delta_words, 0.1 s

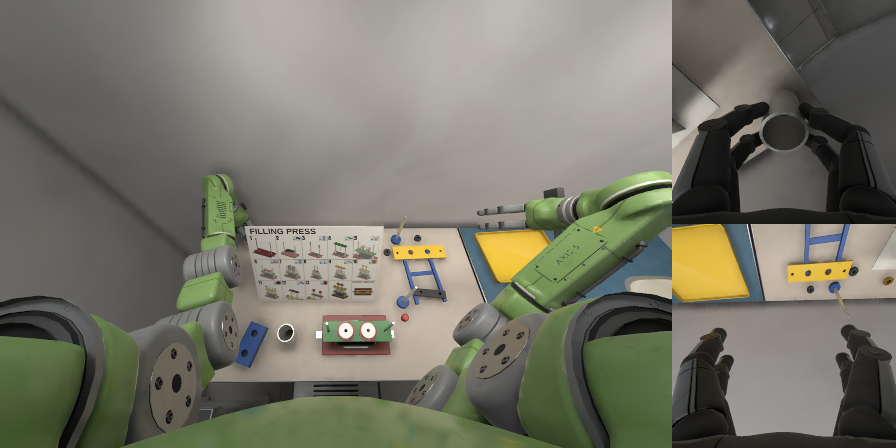R 457 478 338, -1 87 50, -100 0 -1, 126, tips 18 -73 147, 18 73 147, -18 73 147, -18 -73 147. L -368 764 482, -1 100 0, -77 0 64, 31, tips 19 23 146, 18 -24 146, -18 -24 146, -18 25 146. Base. Camera 1676, 0 83 56, 100 0 0

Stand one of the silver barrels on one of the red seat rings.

R right 0 close 4t500508500i500494500m500494500r500506500 L left 2 up 9 near 2 close 15t500486495i500521493m500521492r500478493 B500500500
